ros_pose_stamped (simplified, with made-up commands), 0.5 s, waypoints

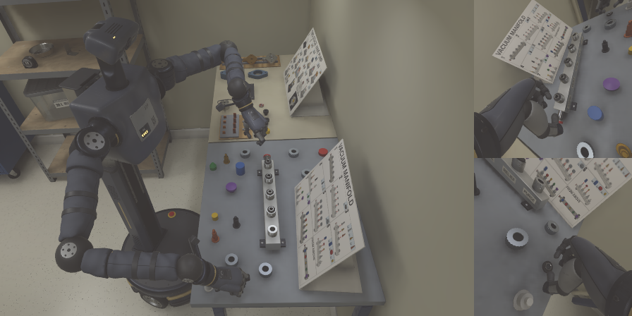R 577 -360 21, 1 0 -100, 85 52 1, 19, tips 17 22 106, 17 69 107, 6 44 73, -10 40 65, -21 39 59. L 474 172 153, 0 0 -100, -87 49 0, 20, tips 17 -22 106, 17 -72 107, 6 -43 74, -10 -41 66, -21 -39 60. Base. Camera 833 -791 1062, -30 65 -69, 93 35 -7
right_pose: {position: {x: 0.5773, y: -0.3597, z: 0.0205}, orientation: {x: 0.488, y: 0.873, z: 0.002, w: 0.002}}
right_gripper: {position: 0.0193}
right_thumb: {thumb_x: 0.0168, thumb_y: 0.0222, thumb_z: 0.1060}
right_index: {index_x: 0.0171, index_y: 0.0691, index_z: 0.1069}
right_middle: {middle_x: 0.0060, middle_y: 0.0439, middle_z: 0.0729}
right_ring: {ring_x: -0.0098, ring_y: 0.0399, ring_z: 0.0650}
right_little: {little_x: -0.0214, little_y: 0.0392, little_z: 0.0586}
left_pose: {position: {x: 0.4737, y: 0.1721, z: 0.1531}, orientation: {x: -0.505, y: 0.863, z: 0.002, w: 0.000}}
left_gripper: {position: 0.0201}
left_thumb: {thumb_x: 0.0166, thumb_y: -0.0223, thumb_z: 0.1058}
left_index: {index_x: 0.0167, index_y: -0.0717, index_z: 0.1073}
left_middle: {middle_x: 0.0063, middle_y: -0.0432, middle_z: 0.0739}
left_ring: {ring_x: -0.0099, ring_y: -0.0406, ring_z: 0.0655}
left_little: {little_x: -0.0214, little_y: -0.0395, little_z: 0.0595}
base: {forward: 0.0000, left: 0.0000, turn_left: 0.000}

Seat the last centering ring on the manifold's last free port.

right_pose: {position: {x: 0.5768, y: -0.3587, z: -0.0039}, orientation: {x: 0.487, y: 0.873, z: -0.002, w: 0.001}}
right_gripper: {position: 0.0205}
right_thumb: {thumb_x: 0.0167, thumb_y: 0.0218, thumb_z: 0.1059}
right_index: {index_x: 0.0161, index_y: 0.0719, index_z: 0.1076}
right_middle: {middle_x: 0.0060, middle_y: 0.0439, middle_z: 0.0748}
right_ring: {ring_x: -0.0098, ring_y: 0.0399, ring_z: 0.0661}
right_little: {little_x: -0.0212, little_y: 0.0393, little_z: 0.0587}
left_thumb: {thumb_x: 0.0166, thumb_y: -0.0224, thumb_z: 0.1058}
left_index: {index_x: 0.0173, index_y: -0.0716, index_z: 0.1080}
left_middle: {middle_x: 0.0063, middle_y: -0.0432, middle_z: 0.0740}
left_ring: {ring_x: -0.0099, ring_y: -0.0406, ring_z: 0.0656}
left_little: {little_x: -0.0207, little_y: -0.0391, little_z: 0.0596}
